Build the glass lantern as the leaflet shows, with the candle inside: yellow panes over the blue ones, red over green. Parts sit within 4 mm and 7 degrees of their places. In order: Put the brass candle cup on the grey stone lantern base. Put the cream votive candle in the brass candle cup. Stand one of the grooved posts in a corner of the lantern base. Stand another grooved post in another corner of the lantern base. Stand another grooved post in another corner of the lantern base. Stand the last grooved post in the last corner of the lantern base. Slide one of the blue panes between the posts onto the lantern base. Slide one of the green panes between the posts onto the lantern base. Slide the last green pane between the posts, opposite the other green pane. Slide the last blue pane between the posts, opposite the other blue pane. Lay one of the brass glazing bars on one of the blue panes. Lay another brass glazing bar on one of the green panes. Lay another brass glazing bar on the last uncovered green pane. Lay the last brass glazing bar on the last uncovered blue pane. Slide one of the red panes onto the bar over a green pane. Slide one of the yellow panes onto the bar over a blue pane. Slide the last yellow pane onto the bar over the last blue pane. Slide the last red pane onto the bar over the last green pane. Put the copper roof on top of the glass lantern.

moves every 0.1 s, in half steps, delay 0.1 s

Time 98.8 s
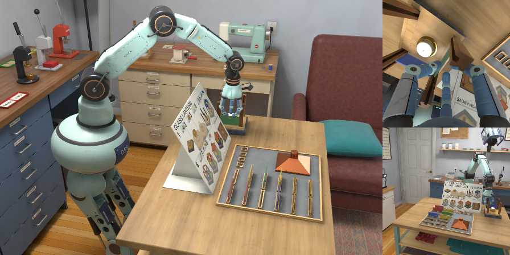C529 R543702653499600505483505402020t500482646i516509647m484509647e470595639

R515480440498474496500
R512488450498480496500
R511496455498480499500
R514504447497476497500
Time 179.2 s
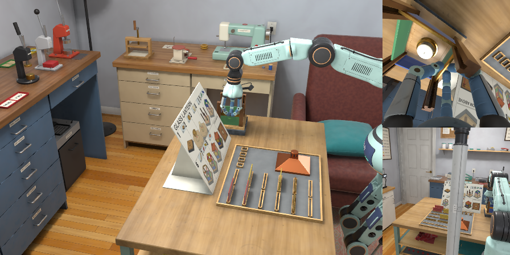C529 R544705658497600500481500402009t500485647i508508645m490507645e629628637

Ri504500501
Rt500500499m497501501
Ri502500500m498501501
hold
Ri501500500
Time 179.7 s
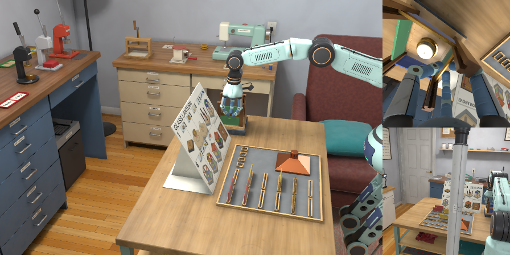C529 R544705658497600500481500402014t500485646i513508646m487507646e629628637

R500494500t500497500i503501500m497502500
R500484500
R500464500
R500440500
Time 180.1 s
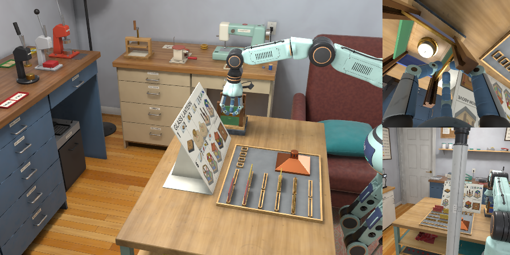C529 R544701658497600500481500402019t500482646i515509646m485509646e630626637

R501426498
R503428497502502501500
R506444487502506501500
R514468470500512500500
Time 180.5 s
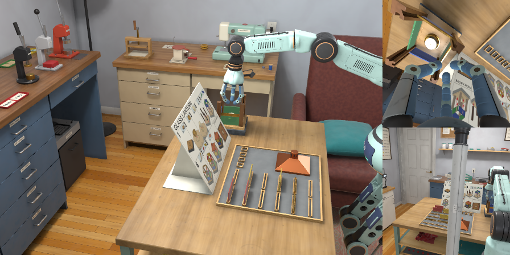C529 R545687657496600501479500402020t500482646i515509646m485509646e632621636

R521486455498518499500
R526496446498524499500
R524500445498526499500
R521502452500522500500
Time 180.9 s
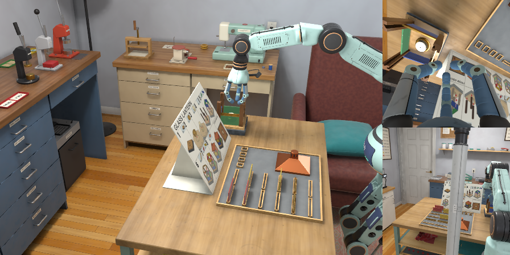C529 R550685646497600501464500407020t500482646i515509646m485509646e636610630

R522508454498522499500
R528514440498526499500
R537522419498534499500
R547528401498544499500
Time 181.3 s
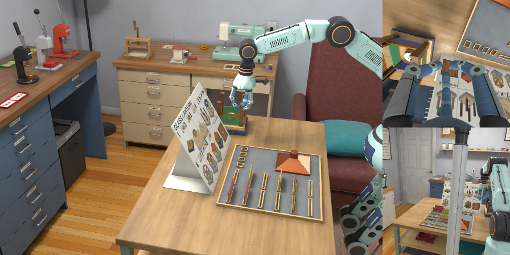C529 R556688633497600501446499416020t500482646i515509646m484509646e641602624

R550530394497548497500
R550530391497550497500
R550532391498550499500
R552532388498550499500
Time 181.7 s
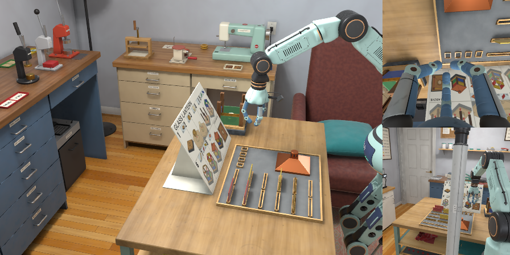C529 R566695609498600501419499441020t500482646i515509646m485509646e646595614

R554532386497550497500
R552532388497550497500
R551532389498550499500
R551532389498550499500
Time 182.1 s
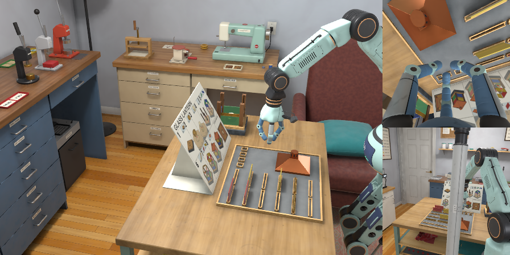C529 R578702585499600501403499475020t500482646i515509646m485509646e649593603

R551532389497550497500
R548532393497550497500
R545532403498546499500
R538532418498538499500
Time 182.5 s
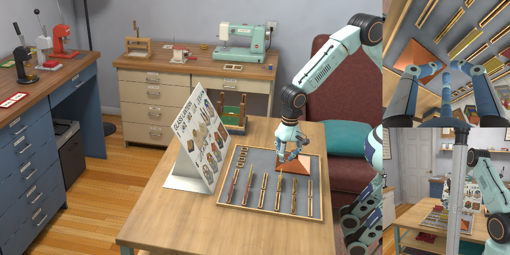C529 R588709562500600501401500511020t500482646i515509646m485509646e651594591

R528536440498528499500
R517538463498518499500
R509532479
R502518491499502502500
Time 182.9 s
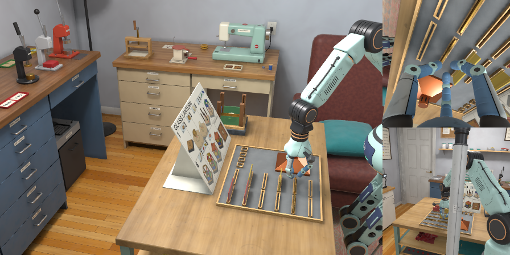C529 R593717552501600500403501526020t500482646i515509646m485509646e650598586

R500508497499502502500
hold
hold
hold
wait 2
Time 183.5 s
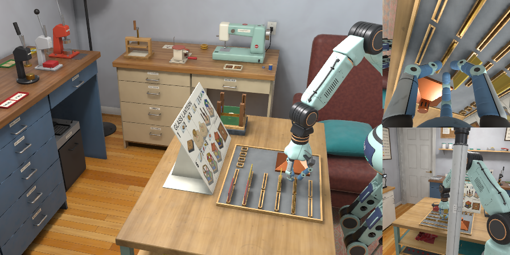C529 R593718552500600500404500527020t500482646i515509646m485509646e650599585

R503508500
R503518500
R503524500
R502526501500498500500
R502524501
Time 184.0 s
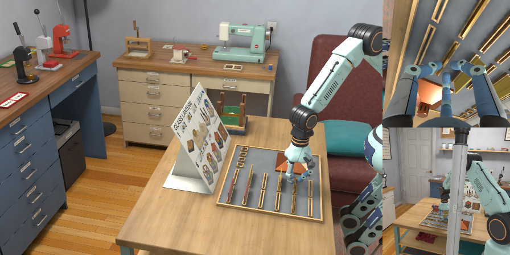C529 R593721552500600500404500527020t500482646i515509646m485509646e648601584

R500520500
R500510500
hold
R500500500
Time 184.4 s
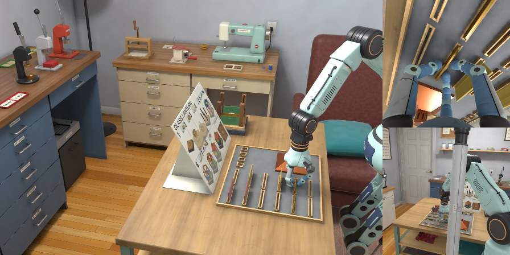C529 R593725552500600500403500526020t500482646i515509646m485509646e647602584

hold
Rt500504500i496498500m503498500
hold
Rt500504500i496498500
Rt500504500i496497500m503498500
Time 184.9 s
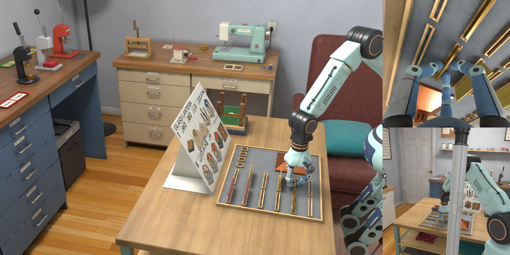C529 R593725552500600500403500526014t500485646i513508647m487508646e647602584

Rt500504500i496497500m504498500
Rt500504500i495497499m501499500
Rt500505500i495496499m499500500
Rt500503500i494495499
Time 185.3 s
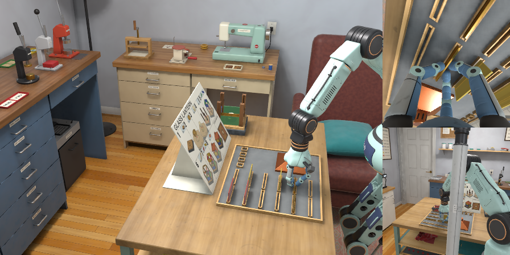C529 R593725552500600500403500526009t500489647i510508647m488507647e647602584

Rt500499500
Rt500501499i497496498m501499499
Rt500507497i492493494m507495496
Rt500512495i487490490m513492493
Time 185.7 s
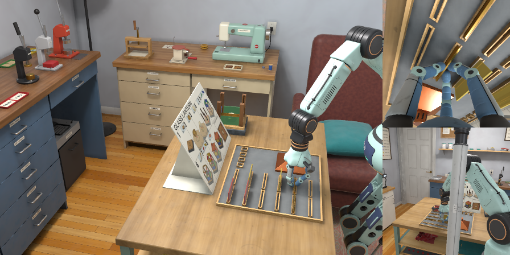C529 R593725552500600500403500526008t500489647i508507648m488507646e647602584

R502500501t500514493i484487488m516490491
R500492500m513489491
R499480502i486487489m512491492
R498460509500502500500
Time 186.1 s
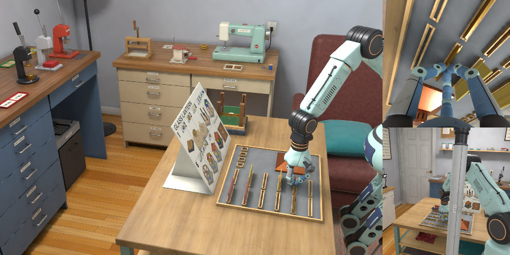C529 R593724552500600500403500526001t500491647i504506646m493506644e648601584

R495446519500506500500i487489490
R485440544500516500500
R475438572502524501500
R469446596502530501500
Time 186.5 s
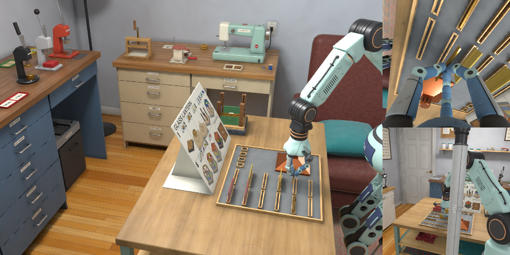C529 R591712559500600500406500534001t500491647i504506646m493505644e651594592

R465456610502536501500
R461462618502540501500
R461466618502540501500
R461468618500538503500
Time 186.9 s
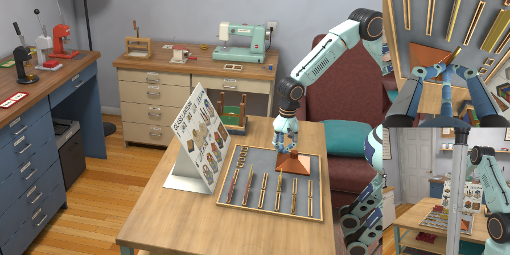C529 R583702583499600500419499558001t500491647i504506646m493505644e652590604

R461468618500538503500
R462468616500538503500
R461468618502540501500
R460466619502540501500
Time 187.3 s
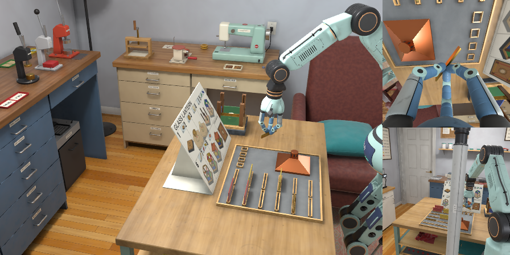C529 R575695609497600500439498579001t500491647i504506646m493505644e651589615

R461468618500538503500
R463468619500540503500
R463468619500540503500
R463472609500536503500
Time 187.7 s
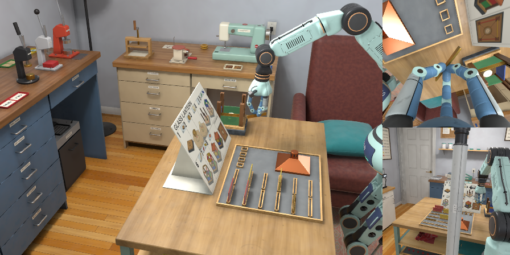C529 R567688635496600501465498594001t500491647i504506646m493505644e648593626

R467476602499532502500
R468484593499530502500
R470492591500530503500
R468498600500532503500
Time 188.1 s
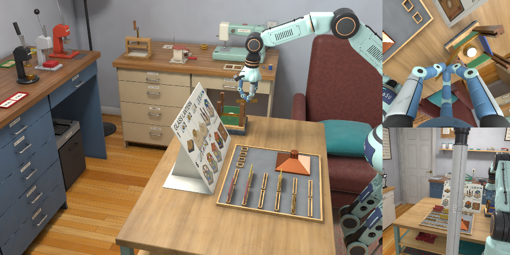C529 R559684656495600500489499599001t500491647i504506646m493505644e643601635

R464498608500536503500
R468500600500532503500
R473502581500526503500
R482506555500518503500
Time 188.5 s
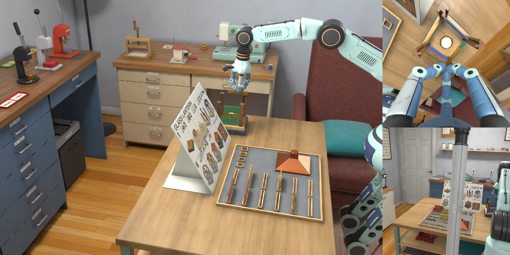C529 R553683678494600501514500599001t500491647i504506646m493505644e636617647

R490510531499510502500
R494510513500506500500
R496508505
R498504499502500501500
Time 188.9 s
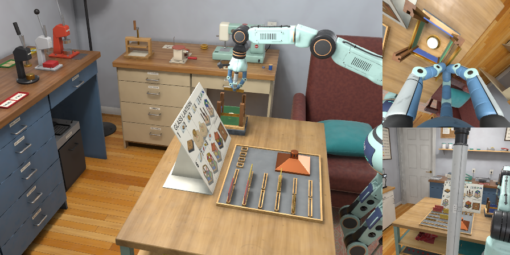C529 R550685684494600501521500598001t500491647i504506646m493505644e634624649

hold
hold
hold
hold
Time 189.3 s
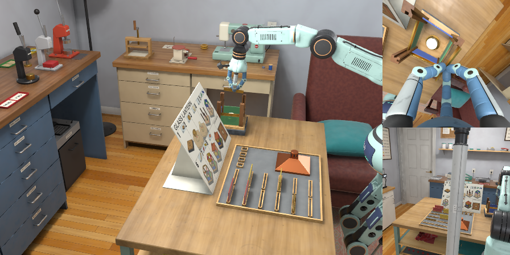C529 R550685684493600502521500598001t500491647i504506646m493505644e635623649

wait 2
R500504503500496500500
R500508503500494500500
R500512503498496499500
R502512501
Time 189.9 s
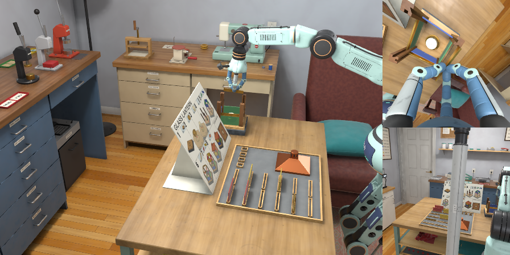C529 R550687684493600502518500598001t500491647i504506646m493505644e634624650

R500512500
R500512500
R500514500
R500512500
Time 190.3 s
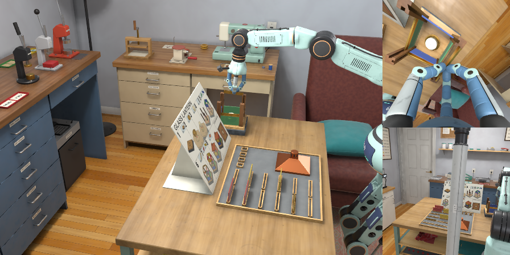C529 R550689684493600501518500598001t500491647i504506646m493505644e634625650

hold
hold
hold
hold
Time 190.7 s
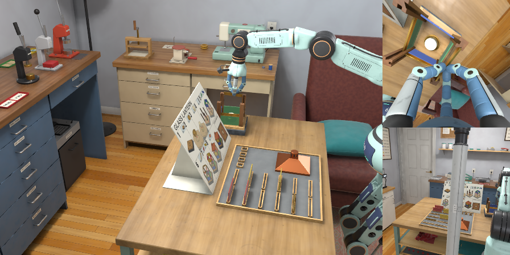C529 R550691684493600501518500598001t500491647i504506646m493505644e634625650

hold
R499508502501500498500
R497518500500500497500
R498538499500500497500
R498548499500500497500
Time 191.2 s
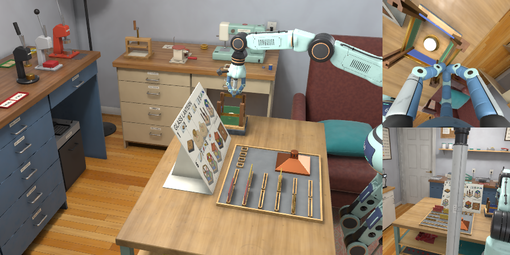C529 R550695684495600501518500598001t500491647i504506646m493505644e633628650

R498550499500500497500
R500544500500500497500
R500530500
R500516500
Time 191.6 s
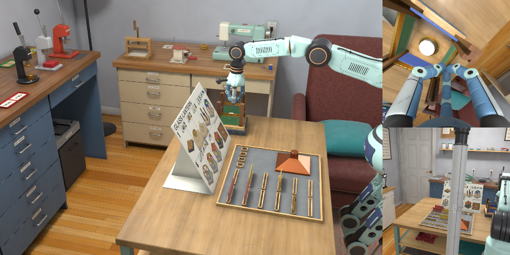C529 R550704684497600501518500598001t500491647i504506646m493505644e632633650

R500506500
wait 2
Rt500511494i490491492m509494494
Rt500504498i496497497m504498498
Rt500499500i501500500m499500500
Rt500497500i503501500m497501500
Rt500496500i504502500m497502500
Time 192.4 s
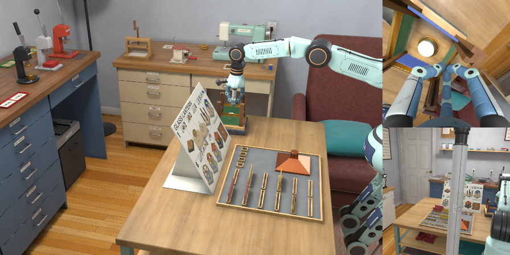C529 R550705684497600501518500598004t500489647i505507646m492506644e632633650

Rm500500499
Rm501500500
R500500500t500498500i504501501m499500501
Ri504500501m498501502
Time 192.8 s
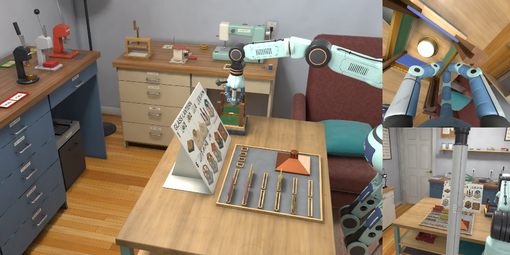C529 R550705684497600501518500598009t500486647i508508646m491507644e632633650

Ri504500501m497501502
hold
Ri502500500m498500501
hold
Rt500497500i503501500m496502501
R500490500i503501500
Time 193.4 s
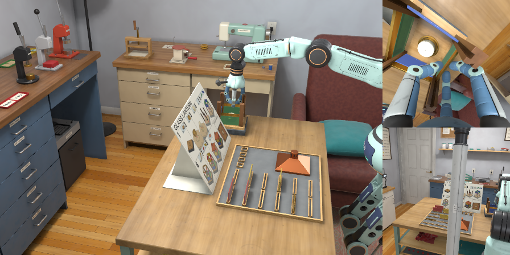C529 R550705684497600501518500598014t500484647i513508646m488507646e632633650

R500476500m497502500
R500452500500500503500
R500432500502500504500
R501426498503500505500
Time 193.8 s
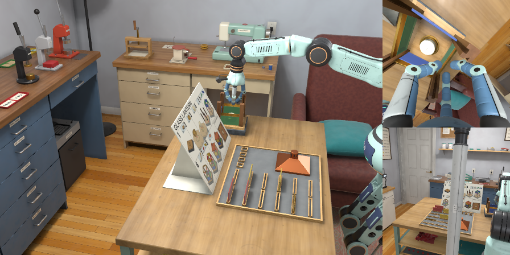C529 R550697684495600501518500598020t500482647i516509647m484509647e633628650

R501432496503498505500
R503452487502496504500
R506476477500494500500
R512492453500488500500
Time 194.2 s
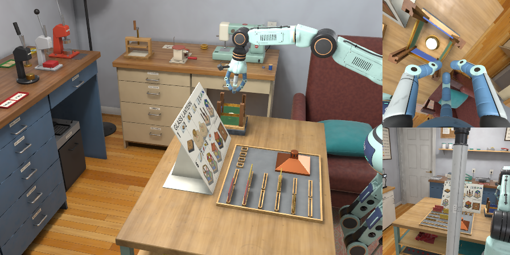C529 R550685682492600503516498599021t500482647i516509647m484509647e636619647

R514498432501482498500
R522498407501476498500
R524502388503472497500
R527502381501468496500
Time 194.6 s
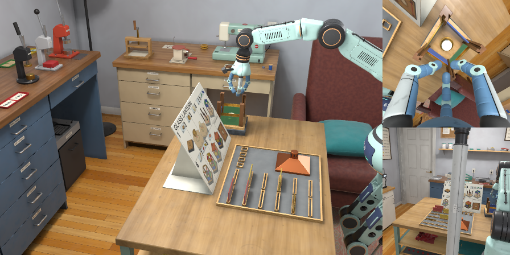C529 R554685666493600503501497600021t500482647i516509647m484509647e641605637

R528506376500466497500
R527512378500468497500
R527520378501468496500
R526524379501468496500
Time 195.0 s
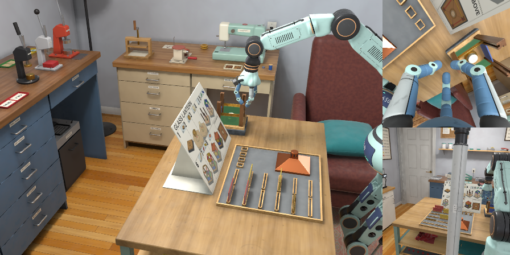C529 R560687639494600502477496597021t500481647i516509647m484509647e645596625

R526526379500468497500
R529526379500468497500
R529526379500468497500
R527528378500468497500
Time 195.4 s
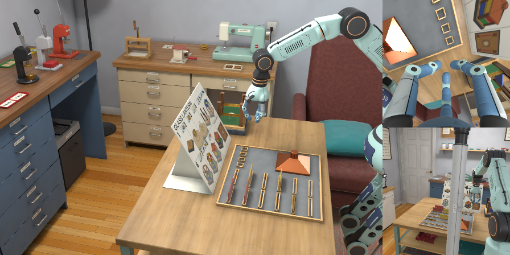C529 R566693613496600502454496588021t500481647i516509647m484509647e647593613

R527528378500468497500
R526528379498468499500
R527526381498468499500
R529526382500468497500
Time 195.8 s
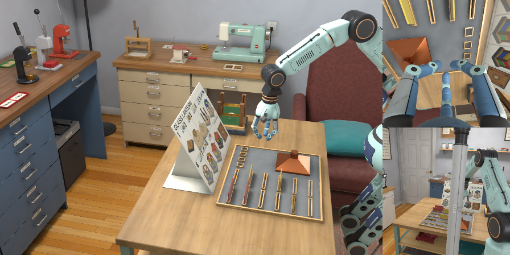C529 R572699586497600502434496575021t500481647i516509647m484509647e648595602

R527528378498466496500
R527528378498468496500
R527528378498468499500
R527528378498468499500
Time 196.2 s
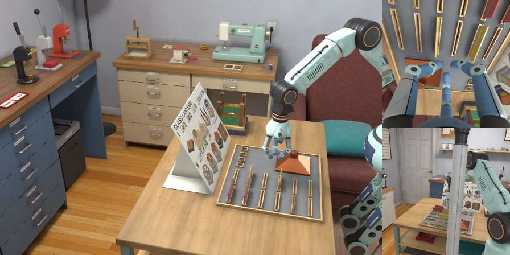C529 R578705560499600501417498556021t500481647i516509647m484509647e647600589

R527530381498468499500
R527534388498470499500
R522536400498474499500
R518534424498480499500
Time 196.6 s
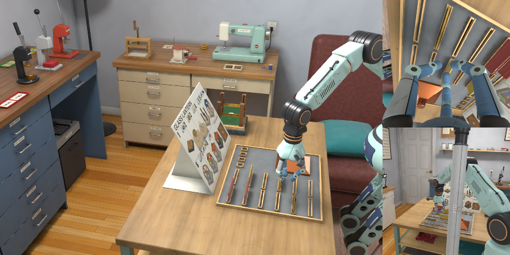C529 R583712535500600501407499536021t500481647i516509647m484509647e647609575

R512530448498484499500
R505522471
R503512487
hold
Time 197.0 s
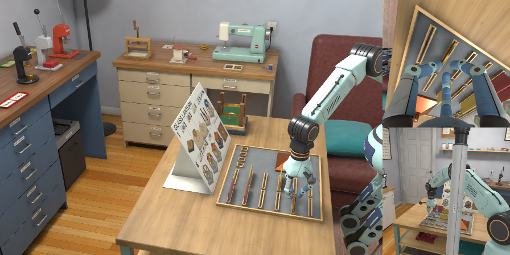C529 R586717524500600501404500527021t500481647i516509647m484509647e646614570

hold
R499500502
R499502502500498500500
hold
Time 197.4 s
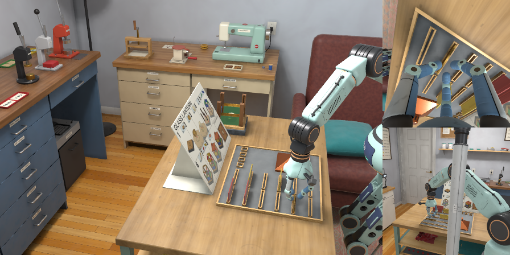C529 R586717524500600501404500527021t500481647i516509647m484509647e646614570

R500500500
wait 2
R500508500
R500516500497502500500
R499524502
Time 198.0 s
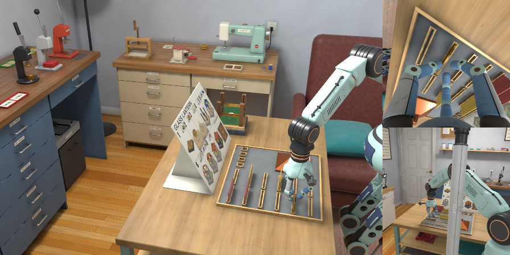C529 R586719524500600500403500526021t500481647i516509647m484509647e646615570

R499528502
R500524500
R500518500
R500510500
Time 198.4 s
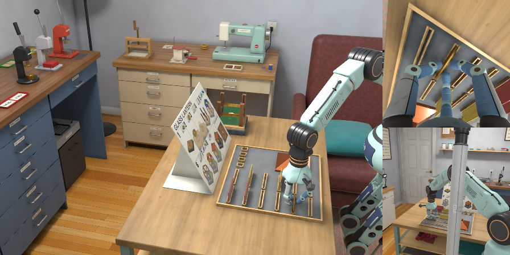C529 R585724524500600499404500527021t500481647i516509647m484509647e645617570

hold
hold
Rt500506500i496498500m504497500
hold
Rt500506500i496498500m504497500
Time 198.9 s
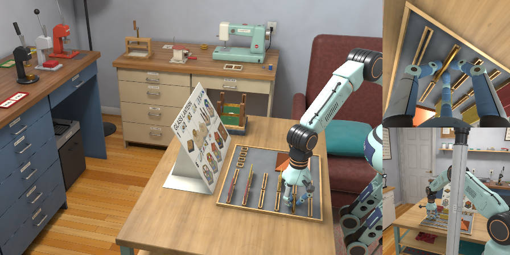C529 R585725524500600499404500527017t500484647i515508647m486508647e645617570

Rt500506500i496497500m505497500
Rt500500499i496497500m500500499
Ri495497499m500500499
Ri494496499
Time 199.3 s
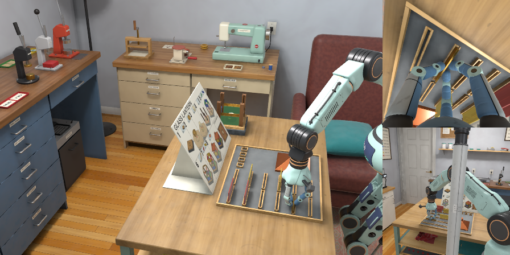C529 R585725524500600499404500527010t500488647i511507648m488507647e645617570

Ri494496499m499500500
Ri495496499
Rt500502499i496496497m502498499
Rt500507497i491492493m509495495
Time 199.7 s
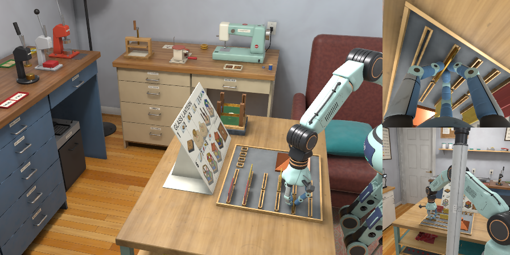C529 R585725524500600499404500527009t500487646i507506648m488507646e645617570

Rt500511495i485489489m515492492
R503498500t500511494i485488488m515491491
R503490500
R502480501i486489490
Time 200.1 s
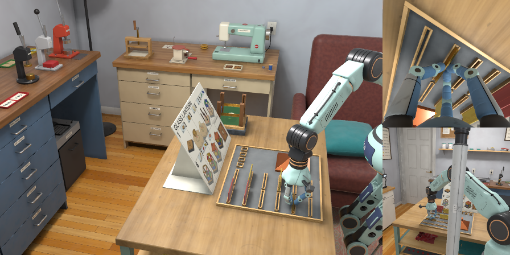C529 R585725525500600499404500527002t500489645i504506646m493506644e645617570

R499464507t500510495
R496454517500498500500
R494448542500496500500
R491448568500494500500
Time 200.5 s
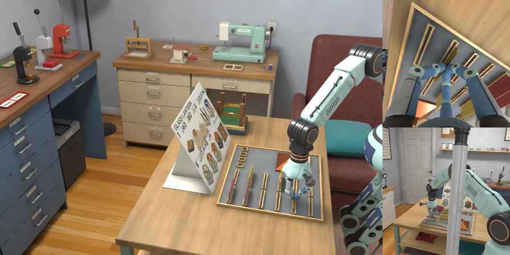C529 R585717527500600499403500526001t500489645i504504645m493504644e647610574

R490454592501492498500
R489462602501490498500
R489470599501492498500
R490478585502494501500
